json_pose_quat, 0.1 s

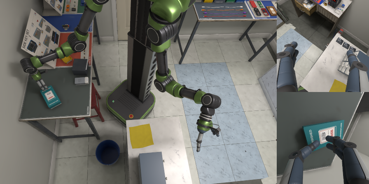R 603 -352 89, 12 48 -87, 23 84 50, 16, tips 0 -17 146, 12 16 147, -12 16 147. L 253 739 346, 20 61 -77, 97 -23 7, 126, tips 0 75 145, 12 -74 147, -12 -74 147. Base. Camera 706 545 1332, -39 -25 -89, -64 76 6
{"right": {"position": [0.603, -0.352, 0.089], "rotation": [0.031, 0.126, 0.958, 0.255], "gripper": 0.016, "thumb": [0.000, -0.017, 0.146], "index": [0.012, 0.016, 0.147], "middle": [-0.012, 0.016, 0.147]}, "left": {"position": [0.253, 0.739, 0.346], "rotation": [0.185, -0.729, -0.594, -0.287], "gripper": 0.126, "thumb": [0.000, 0.075, 0.145], "index": [0.012, -0.074, 0.147], "middle": [-0.012, -0.074, 0.147]}, "base": [0.000, 0.000, 0.000]}

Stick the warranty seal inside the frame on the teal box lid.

{"right": {"position": [0.616, -0.323, 0.090], "rotation": [0.027, 0.096, 0.961, 0.260], "thumb": [0.000, -0.018, 0.145]}, "base": [0.004, 0.005, -0.037]}
